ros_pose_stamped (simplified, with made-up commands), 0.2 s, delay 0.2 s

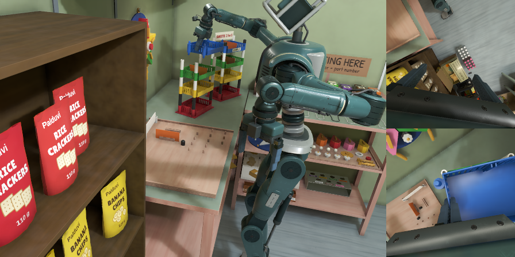R 508 -350 1222, 28 -9 -96, -32 -95 0, 2. L 121 558 1114, 1 0 -100, -80 61 -1, 110. Base. Camera 143 1417 1580, 18 -89 -42, -97 -23 7
right_pose: {position: {x: 0.5084, y: -0.3495, z: 1.2222}, orientation: {x: 0.976, y: -0.160, z: 0.146, w: 0.022}}
right_gripper: {position: 0.0025}
left_pose: {position: {x: 0.1207, y: 0.5583, z: 1.1135}, orientation: {x: -0.444, y: 0.896, z: -0.003, w: 0.003}}
left_gripper: {position: 0.1100}
base: {forward: 0.0000, left: 0.0000, turn_left: 0.000}

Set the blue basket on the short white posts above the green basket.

right_pose: {position: {x: 0.5089, y: -0.3506, z: 1.2174}, orientation: {x: 0.976, y: -0.162, z: 0.143, w: 0.025}}
right_gripper: {position: 0.0004}
left_pose: {position: {x: 0.1206, y: 0.5585, z: 1.1134}, orientation: {x: -0.443, y: 0.896, z: -0.003, w: 0.003}}
base: {forward: 0.0000, left: 0.0002, turn_left: 0.000}
